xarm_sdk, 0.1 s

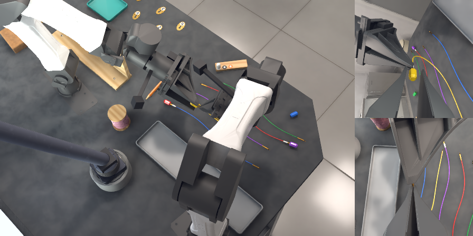R 257 -71 136, -21 49 -84, 92 38 -1, 2. L 244 -45 135, 36 -85 -38, -30 28 -91, 22. Camera -44 -473 1073, 22 40 -89, 77 -64 -9
right.set_servo_cartesian([256.7, -71.0, 136.1, -179.3, -32.3, 112.1])
right.set_gripper_position(24)
left.set_servo_cartesian([243.6, -45.1, 134.5, -112.9, -8.8, -153.3])
left.set_gripper_position(248)

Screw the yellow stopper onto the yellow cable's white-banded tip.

right.set_servo_cartesian([256.8, -71.0, 136.1, -179.3, -32.3, 112.1])
right.set_gripper_position(0)
left.set_servo_cartesian([244.1, -45.3, 135.7, -113.6, -17.3, -149.8])
left.set_gripper_position(100)
